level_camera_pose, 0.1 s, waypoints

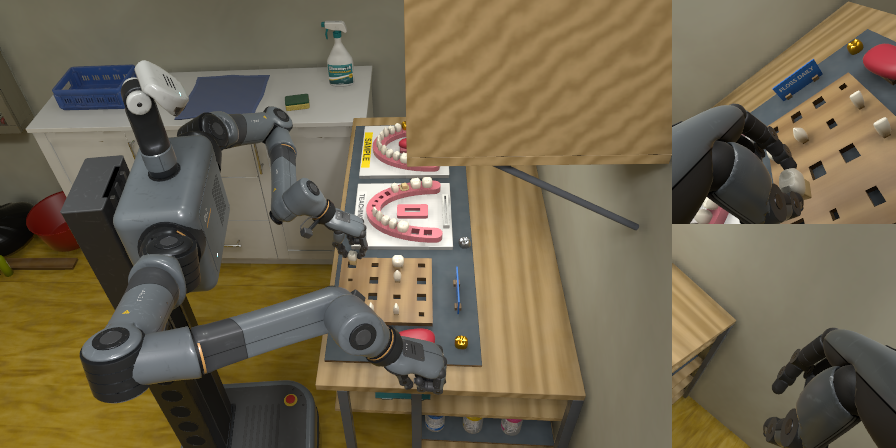R 59 941 579, 0 100 -1, 100 0 1, 13, tips 17 26 123, 25 66 125, 6 44 75, -13 40 67. L -65 1144 1097, 1 100 0, -100 1 -1, 9, tips 16 -28 123, 25 -63 125, 6 -44 69, -13 -40 61. Camera 1270, -7 69 72, 100 9 0
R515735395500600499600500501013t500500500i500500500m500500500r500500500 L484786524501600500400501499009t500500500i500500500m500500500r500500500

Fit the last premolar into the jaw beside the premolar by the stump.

R515735395500600499600500501014t500499500m500499500r500500499 L486786533501600500400501507000t502491498i499509497m500500498r500500498
